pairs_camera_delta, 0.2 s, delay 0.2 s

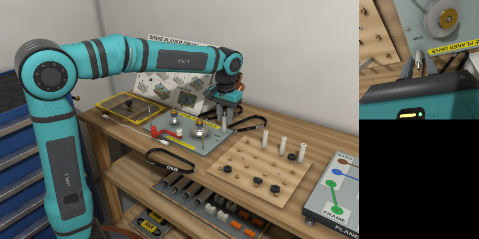R 167 -1 1051, 5 86 51, -76 -29 57, 30. Camera 612, -5 -86 -51

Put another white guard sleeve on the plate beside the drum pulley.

position x=+13 y=-61 z=-55 rotation rx=+0.0 ry=-0.1 rz=+0.1
